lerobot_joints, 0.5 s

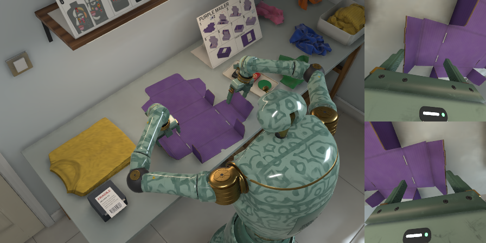R joints 88 47 -79 100 121 -101 83, 517 -200 90, -1 21 -98, 1 -98 -21, 101. L joints 81 49 -69 104 119 -107 86, 508 208 89, 1 -21 -98, 0 -98 21, 100. Torso joints 252. Base. Camera -279 664 1422, 50 -34 -80, -56 -83 0
{"right_j1.pos": 88.4, "right_j2.pos": 47.3, "right_j3.pos": -78.9, "right_j4.pos": 100.4, "right_j5.pos": 120.8, "right_j6.pos": -101.3, "right_j7.pos": 82.6, "right_grip.pos": 91, "left_j1.pos": 80.6, "left_j2.pos": 48.5, "left_j3.pos": -69.1, "left_j4.pos": 103.6, "left_j5.pos": 119.0, "left_j6.pos": -107.1, "left_j7.pos": 86.4, "left_grip.pos": 91, "t1.pos": 252.5, "forward.pos": 0.0, "left.pos": 0.0, "turn_left.pos": 0.0}

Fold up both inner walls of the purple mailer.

{"right_j1.pos": 84.4, "right_j2.pos": 51.3, "right_j3.pos": -78.1, "right_j4.pos": 99.0, "right_j5.pos": 117.9, "right_j6.pos": -99.1, "right_j7.pos": 75.8, "right_grip.pos": 91, "left_j1.pos": 76.4, "left_j2.pos": 52.7, "left_j3.pos": -67.9, "left_j4.pos": 102.2, "left_j5.pos": 116.0, "left_j6.pos": -104.6, "left_j7.pos": 79.1, "left_grip.pos": 91, "t1.pos": 252.3, "forward.pos": 0.0, "left.pos": 0.0, "turn_left.pos": 0.0}
